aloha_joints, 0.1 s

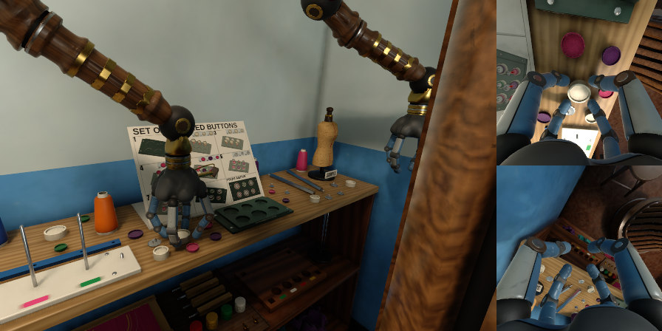R joints -3 78 123 109 -66 -64 155, 402 -597 152, 0 0 -100, 0 100 0, 52, tips 0 -36 179, 36 0 179, 0 36 179, -36 0 179. L joints 37 70 -134 101 -124 55 -35, 505 146 22, 0 0 -100, -47 -89 0, 57, tips 0 39 179, 39 0 179, 0 -38 179, -38 0 179. Torso joints 617. Base. Camera -100 281 392, 84 -45 -29, -46 -89 4
[0.645, 1.220, -2.336, 1.756, -2.166, 0.954, -0.608, 0.29, 0.000, 0.039, 0.179, 0.039, 0.000, 0.179, 0.000, -0.038, 0.179, -0.038, 0.000, 0.179, -0.056, 1.370, 2.147, 1.903, -1.152, -1.117, 2.706, 0.26, 0.000, -0.036, 0.179, 0.036, 0.000, 0.179, 0.000, 0.036, 0.179, -0.036, 0.000, 0.179, 0.617, 0.000, 0.000, 0.000]

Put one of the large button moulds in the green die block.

[0.646, 1.221, -2.336, 1.757, -2.167, 0.954, -0.607, 0.24, 0.000, 0.033, 0.179, 0.034, 0.000, 0.179, 0.000, -0.033, 0.179, -0.033, 0.000, 0.179, -0.056, 1.370, 2.147, 1.904, -1.152, -1.117, 2.706, 0.27, 0.000, -0.036, 0.179, 0.036, 0.000, 0.179, 0.000, 0.036, 0.179, -0.036, 0.000, 0.179, 0.617, 0.000, 0.000, 0.000]
